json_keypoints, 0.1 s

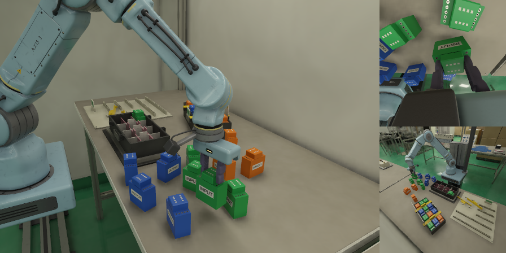R 464 -336 111, 0 0 -100, 27 -96 0, 35. Base. Camera 170 -791 441, 44 81 -38, 88 -47 1
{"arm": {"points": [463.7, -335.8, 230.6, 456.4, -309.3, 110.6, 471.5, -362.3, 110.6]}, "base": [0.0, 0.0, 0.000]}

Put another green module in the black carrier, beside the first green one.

{"arm": {"points": [463.5, -328.3, 278.4, 457.2, -305.5, 158.4, 470.2, -351.0, 158.5]}, "base": [0.0, 0.2, 0.000]}
